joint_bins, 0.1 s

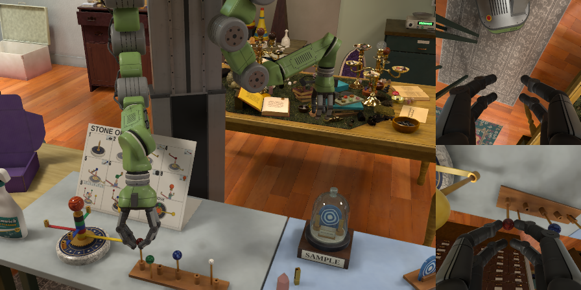R joints 1 -17 40 71 20 -85 -53, 529 -220 113, 37 -8 -93, 21 98 0, 17, tips 18 -16 146, 18 16 146, -18 9 144, -18 -9 144. L joints 102 -35 53 92 126 141 13, 22 480 195, 0 0 -100, -98 18 0, 40, tips 18 28 147, 18 -28 147, -18 -28 147, -18 28 146. Torso joints 804. Base. Camera 1429 -202 847, -87 18 -46, 20 98 0

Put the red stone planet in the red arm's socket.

128 126 132 131 130 122 130 3 128 129 128 128 127 128 128 127 128 128 129 128 128 128 128 128 128 128 128 81 128 128 128 128 128 128 128 128 128 128 128 128 128 128 128 128
